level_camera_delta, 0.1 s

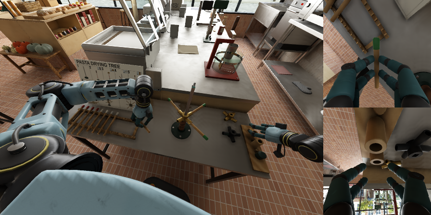R 497 503 266, 3 72 69, -100 0 4, 45, tips 18 -31 131, 19 31 131, -19 30 131, -19 -30 131. L -101 476 289, -17 98 -8, 75 18 64, 5, tips 19 9 130, 19 -12 131, -19 -11 131, -19 10 130. Base. Camera 1373, 0 78 63, 100 0 0

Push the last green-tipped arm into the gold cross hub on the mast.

R500500500500500500499t500500500i500500500m500500500r500500500 L514493493497477504495t500479488i500531480m500531480r500471482 B500500500
